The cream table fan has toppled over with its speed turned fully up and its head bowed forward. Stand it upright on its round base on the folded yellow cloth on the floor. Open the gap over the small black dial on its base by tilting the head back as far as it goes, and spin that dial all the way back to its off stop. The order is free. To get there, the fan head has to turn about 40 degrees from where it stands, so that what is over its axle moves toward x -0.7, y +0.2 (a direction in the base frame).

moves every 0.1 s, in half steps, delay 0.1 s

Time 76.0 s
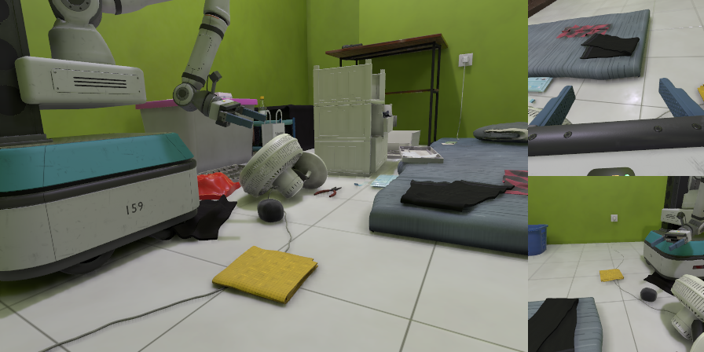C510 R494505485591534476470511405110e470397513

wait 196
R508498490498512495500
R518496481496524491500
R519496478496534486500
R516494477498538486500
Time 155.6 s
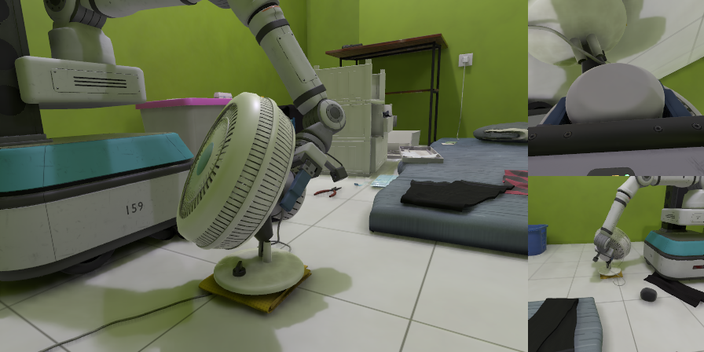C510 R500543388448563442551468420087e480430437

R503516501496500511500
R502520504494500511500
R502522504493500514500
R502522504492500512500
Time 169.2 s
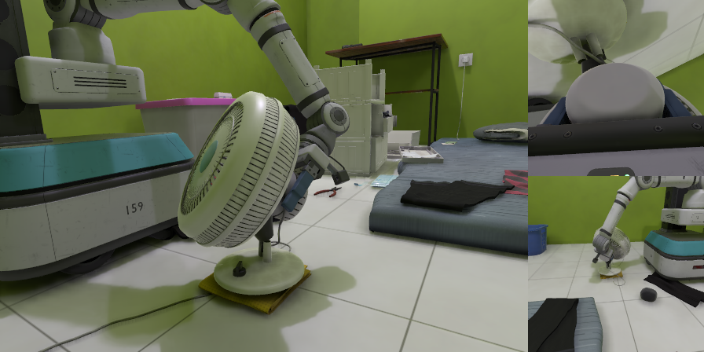C510 R501542388446561442552469420087e480431438

hold
R497500499500500500523
hold
hold
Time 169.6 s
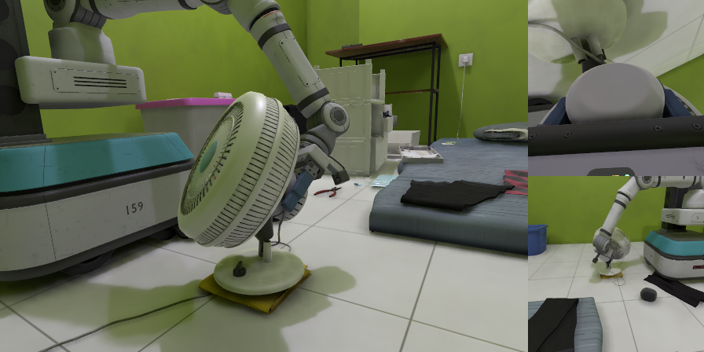C510 R501543388447561442551469420087e480431437

hold
hold
hold
R501498502
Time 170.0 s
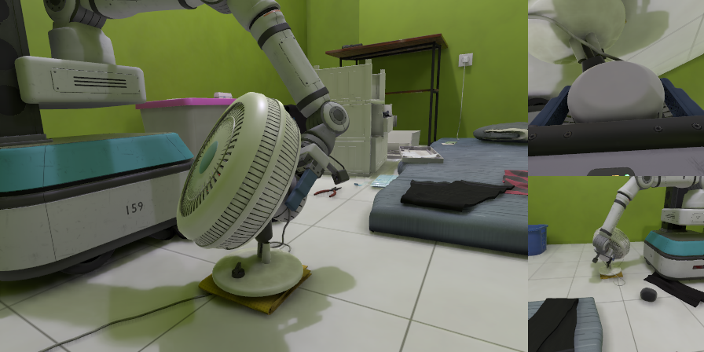C510 R501542388446561442551469420110e480431437

R515482518
R534462535500500500460
R556442545500500496460
R570434538501498493460
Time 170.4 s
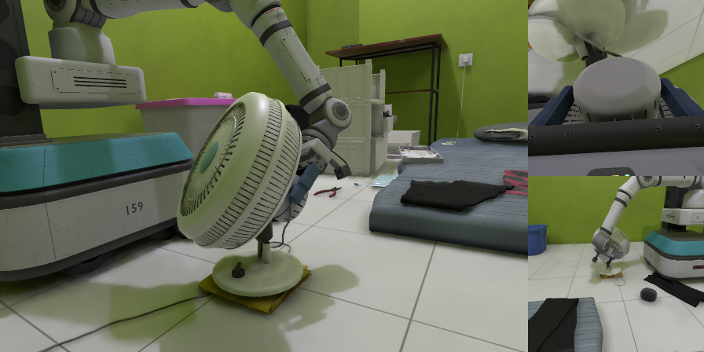C510 R505538393446561442551469420109e481427442

R578438506504496480460
R583452469506494471460
R577464434508494464460
R567478416509492461462
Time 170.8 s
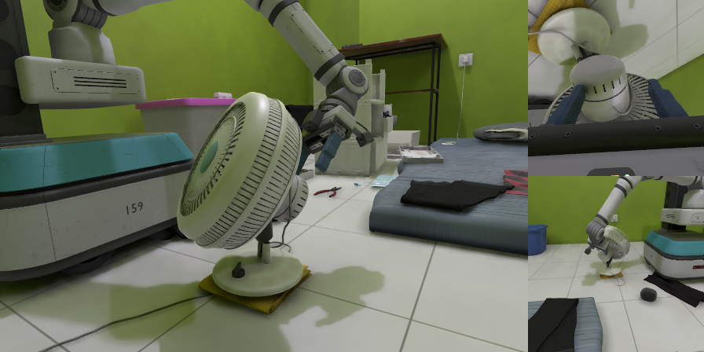C510 R521526392458570443549464420074e481419441

R556484402509492461500
R547492395507492462500
R540496390505492463500
R531498385504492461500
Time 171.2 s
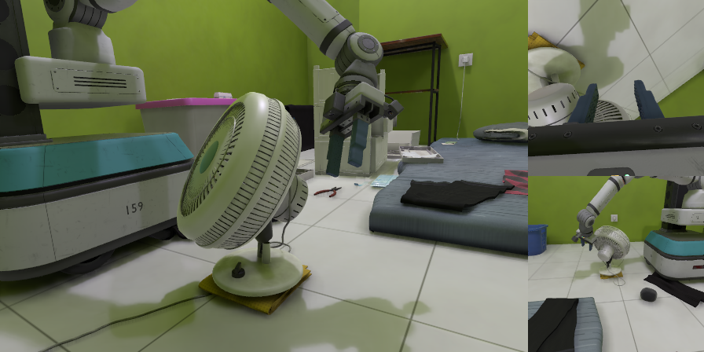C510 R533524373481582446542457420040e476416429

R519500383502492462500
R510502383501492464500
R500506384501490464500
R489512384499490465500
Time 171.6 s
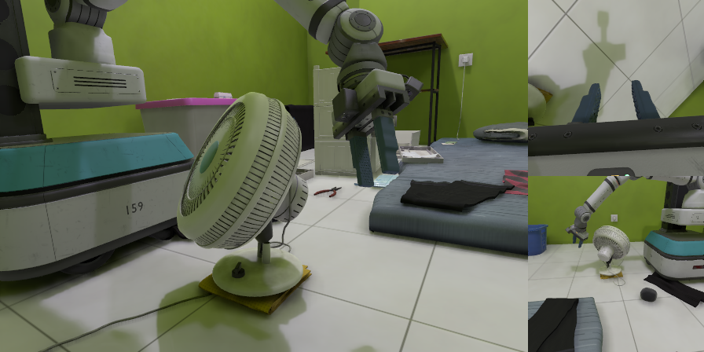C510 R537524350505585448534449421040e469417415

R480514388499490463500
R471518392497490464500
R458522398498490466500
R448528405499488465500
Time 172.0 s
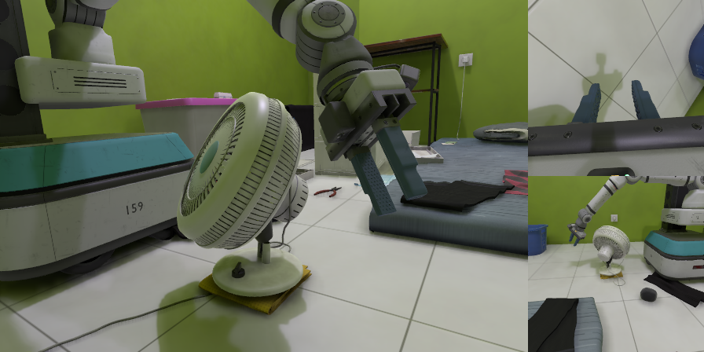C510 R534527327529581448525441423040e459421401

R436536417501488464500
R427544432500486462500
R420550455503486463500
R414556476506486464500
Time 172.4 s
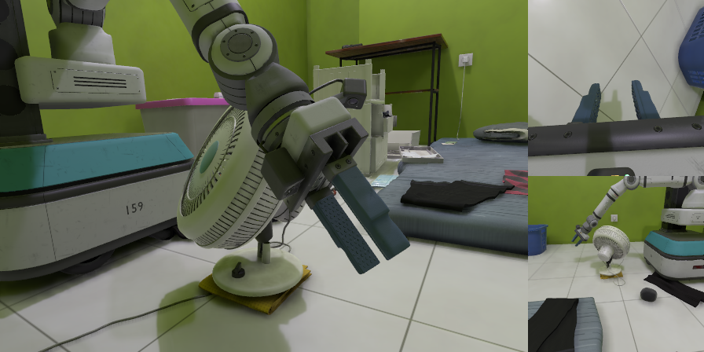C510 R521534311553571453516437424040e445428389

R414558504510486465500
R416560527512484464500
R422558551516484464500
R429556566520486467500
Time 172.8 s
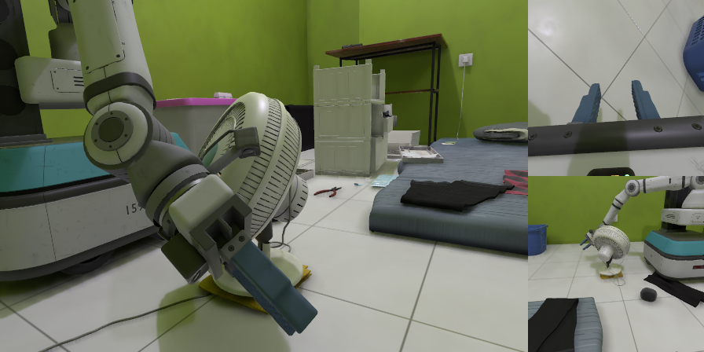C510 R504546313573558464509440420040e431437380

R438550581523486469500
R445544591524488471500
R451538599527488472500
R455530604528488474500
